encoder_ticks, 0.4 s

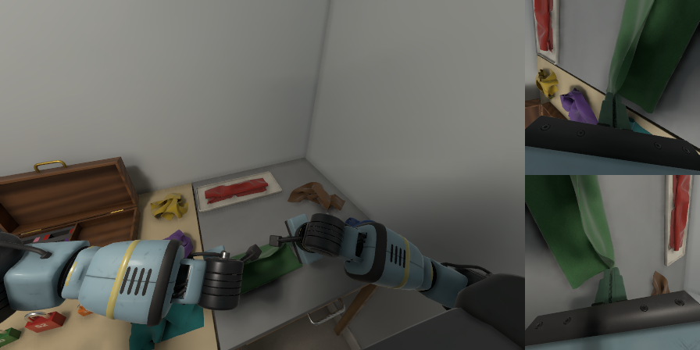R joints 47 43 -45 125 26 -86 -40, 470 -208 882, 55 6 -83, 83 8 55, 2. L joints 101 11 -109 111 43 -88 25, 444 9 880, 56 7 -83, -82 -8 -56, 3. Torso joints 464. Base. Head -17 37. Camera 159 -26 1396, 76 -24 -60, -30 -96 0
2579,2538,1533,3476,2342,1074,1598,2,3197,2170,803,3312,2534,1050,2332,3,464,0,0,2048,1852,2471

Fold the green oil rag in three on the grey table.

2461,2585,1512,3534,2166,1189,1665,3,3156,2124,733,3342,2403,968,2436,3,464,0,0,2048,1852,2471
